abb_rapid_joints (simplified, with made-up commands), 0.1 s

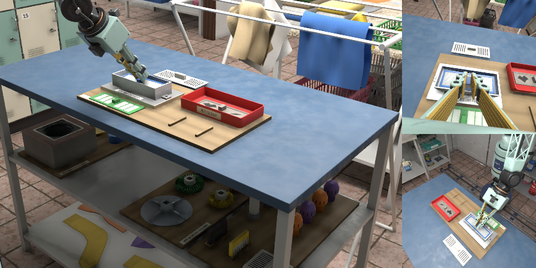R joints -31 47 110 60 -23 -34, 871 362 82, 63 -2 -77, 0 -100 3, 13. Torso joints 164. Camera -170 -772 645, 68 57 -45, 65 -76 0
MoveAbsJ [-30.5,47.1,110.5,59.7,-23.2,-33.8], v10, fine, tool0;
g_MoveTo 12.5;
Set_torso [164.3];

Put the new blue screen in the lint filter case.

MoveAbsJ [-29.8,47.4,109.8,60.7,-20.9,-35.2], v50, fine, tool0;
g_MoveTo 0.0;
